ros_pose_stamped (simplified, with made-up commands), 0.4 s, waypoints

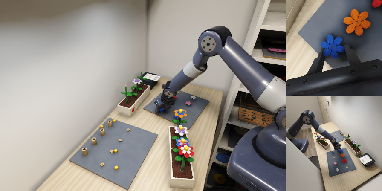R 640 -10 24, 36 -12 -93, -33 -94 0, 54. Base. Camera 86 654 733, 60 -56 -57, -68 -73 -1
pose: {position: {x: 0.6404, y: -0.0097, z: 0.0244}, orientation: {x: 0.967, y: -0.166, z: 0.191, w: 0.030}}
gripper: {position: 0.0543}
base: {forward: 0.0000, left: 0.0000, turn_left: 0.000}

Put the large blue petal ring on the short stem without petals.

pose: {position: {x: 0.6680, y: 0.0061, z: 0.0921}, orientation: {x: 0.970, y: -0.148, z: 0.191, w: 0.027}}
gripper: {position: 0.0445}
